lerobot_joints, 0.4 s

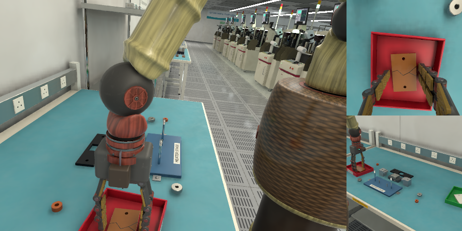R joints -52 40 38 73 0 29 -60, 415 485 877, 0 0 -100, -93 -37 0, 68. Torso joints 388. Camera 228 767 1257, 33 -86 -38, -91 -39 11
{"j1.pos": -51.6, "j2.pos": 40.1, "j3.pos": 37.6, "j4.pos": 72.7, "j5.pos": -0.4, "j6.pos": 29.2, "j7.pos": -59.9, "grip.pos": 52, "t1.pos": 388.1}

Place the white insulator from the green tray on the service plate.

{"j1.pos": -50.5, "j2.pos": 35.6, "j3.pos": 37.3, "j4.pos": 75.7, "j5.pos": -0.3, "j6.pos": 31.1, "j7.pos": -58.9, "grip.pos": 52, "t1.pos": 388.1}
